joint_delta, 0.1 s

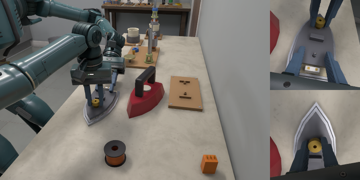R joints 72 27 -74 101 -104 100 145, 442 -79 42, 0 1 -100, -96 -27 -1, 24. L joints 63 43 -79 103 -71 43 -50, 441 11 36, 1 -82 -57, -100 -1 -1, 40. Torso joints 266. Base. Camera 663 -575 401, -16 84 -51, 98 19 0

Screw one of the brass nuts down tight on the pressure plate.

R490498514499495508656476 L500499495499493500502500
